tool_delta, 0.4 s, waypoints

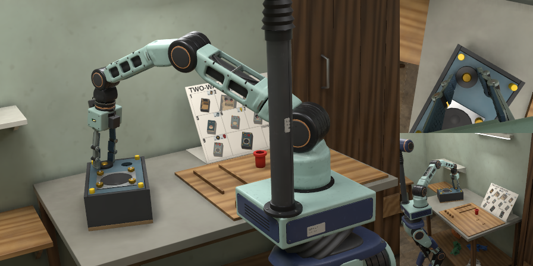R -356 660 1825, -16 98 12, 60 0 80, 53. Base. Camera 796, -2 31 95, 100 7 0

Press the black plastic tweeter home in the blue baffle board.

R497500514500499500487 B500500500
